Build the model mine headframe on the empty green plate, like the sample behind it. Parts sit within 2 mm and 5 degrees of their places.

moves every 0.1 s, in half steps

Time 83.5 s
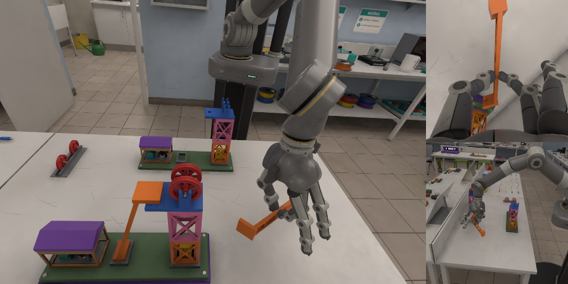C536 R548600329507600493554490416001t500486675i530599675m500511677r470595676e555478415

R499522546499564498500
R498544539499562498500
R497554529499556498500
R499552516500536500500
R501542506500516500500
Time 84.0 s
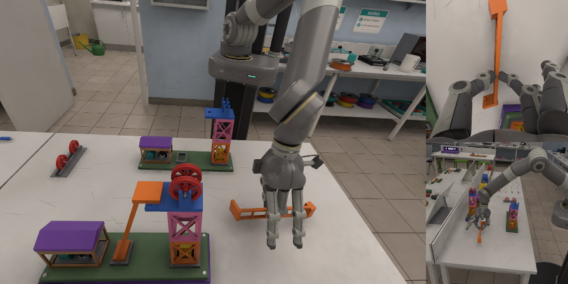C536 R547612337504599490510489401001t500486675i530599675m500511677r470595676e563479417

R501522502
hold
hold
R500500500
hold
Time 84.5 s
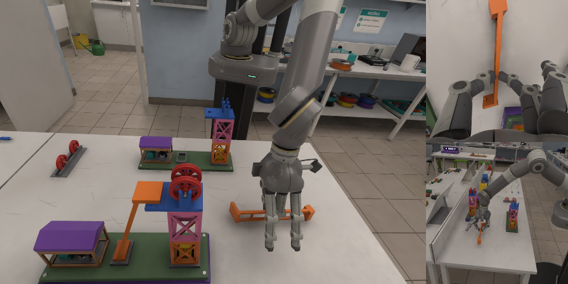C536 R547614337504599489509489401001t500486675i530599675m500511677r470595676e563481416

R498502501
R498508501
R500512500
R500510500
R500508500
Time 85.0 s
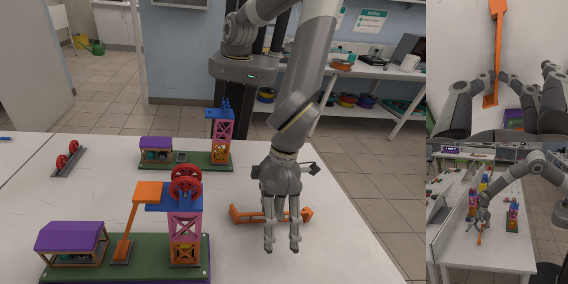C536 R547617337504599489509489401001t500486675i530599675m500511677r470595676e563482415

R500506500
R500504500
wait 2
Rt500518492m500470484
R500498500t500506498m500489496
Rt500499500m500501500
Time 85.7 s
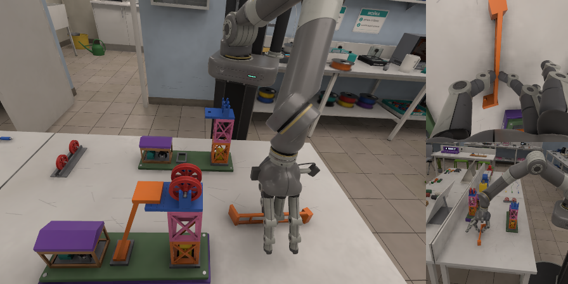C536 R547617337504599489509489401002t500486675i530599675m500511678r470595676e563482415

Rt500498500m500502500
R500498500t500497499m500503499
R500492500t500496499m500503499
R498474501t500494500i500513492m500505500r500514493
R498458501502502495500t500494501i500519488m500506501r500520489e495478512
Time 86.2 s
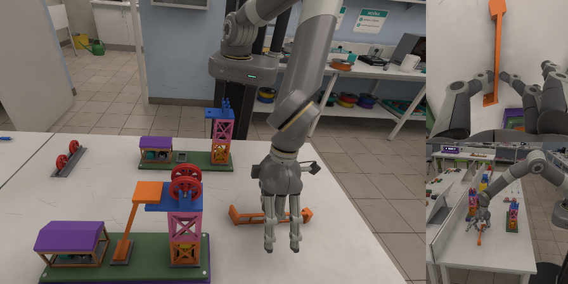C536 R547615337504599489509489401012t500481675i530601674m500516677r470597675e563481416

R496450502504502473500t500496501i500519487r500522486e453472500
R494452501506500452500i500512491r500516489e402474485
R489464497506498443500r500511491
R492480497507498440500i500505496r500506495
R495500496507500440500i500505496r500503497
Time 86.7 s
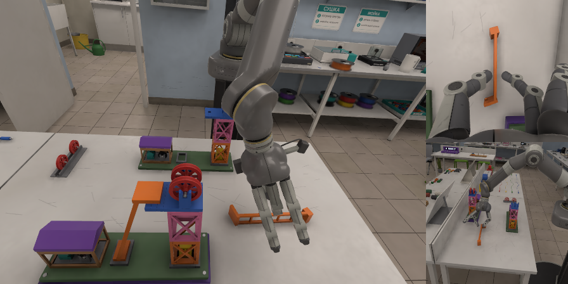C536 R547604337538592494506491401019t500478675i530619662m500520678r470622659e540477412

R495520496507500440500i500505496r500502498
R494534497505500453500
R495538498501500472500
R500528500500500487500
hold
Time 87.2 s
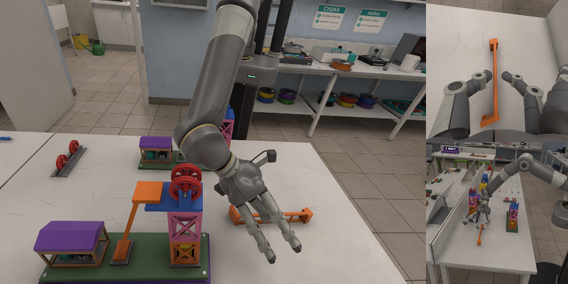C536 R547611336571571498504494400019t500477675i530624657m500520678r470624657e520492404

hold
hold
R501502502
R501510502
R502520499t500503501m500495500
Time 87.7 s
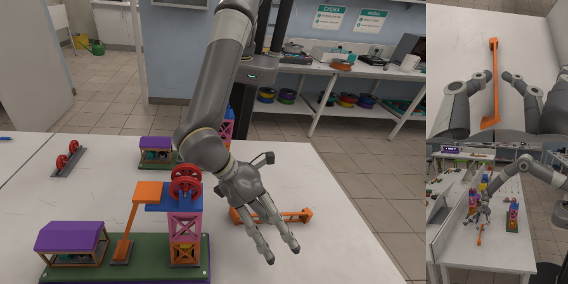C536 R547612337571570498503494400019t500477675i530625657m500520678r470624657e520493404

R502526499t500504501
R500528500t500505500m500494500
R498520501t500506500m500494500e505516493
R500512500t500506500m500494500
Rt500505500m500494500
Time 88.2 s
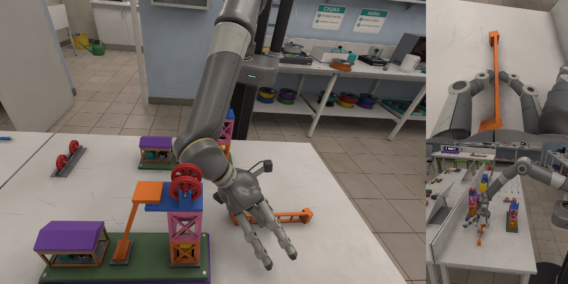C536 R547618336571570498503494400005t500484676i530625657m500512679r470624657e520498402

Rt500504498m500493497r500500501
Rt500514493i500496504m500478488r500495504
R500500500t500523488i500493506m500465479r500493506
R500492500t500526486i500493506m500462476r500492506
R500482500i500492506m500461476r500492506
R500468500i500492506r500492506
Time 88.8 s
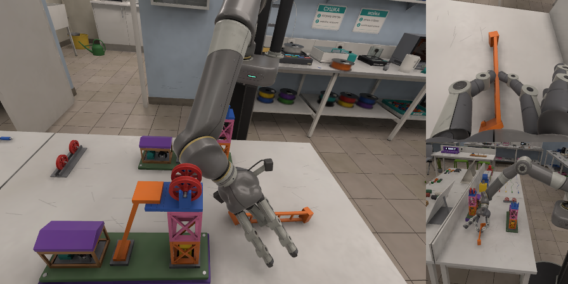C536 R547616336571570498503494400001t500486675i530617664m500510678r470616664e520496402

R500456500i500492506r500492505
R500456500i500492505r500492505
R498466501502498499500i500492505r500492505
R500480500r500492505
Ri500494504r500492505
